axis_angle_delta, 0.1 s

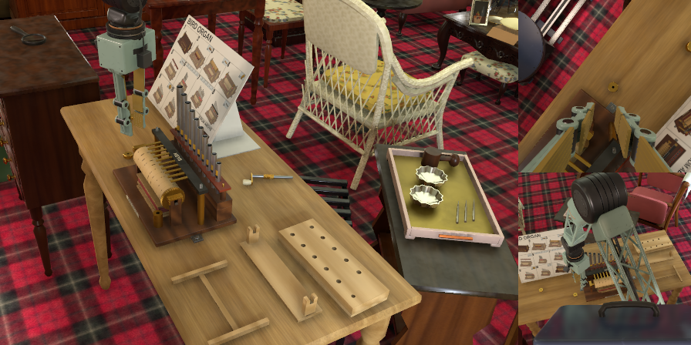R 680 214 914, 0 -1 -100, 86 51 -1, 38. Camera 295 -1013 1648, 44 69 -57, 86 -50 7

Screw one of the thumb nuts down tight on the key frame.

position: -0.3 2.0 -3.6; rotation: 0.05 -0.01 1.00 9.5
